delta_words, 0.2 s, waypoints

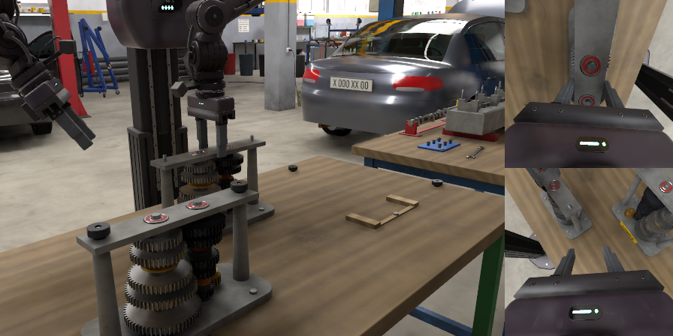R -313 193 849, 55 82 13, 24 0 -97, 53. L -93 260 1016, 0 100 1, -69 0 72, 54. Base. Camera 439, 0 29 96, 100 1 0

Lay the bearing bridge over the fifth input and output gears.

R right 0 tipaway 0 L up 1 open 13 B500500500
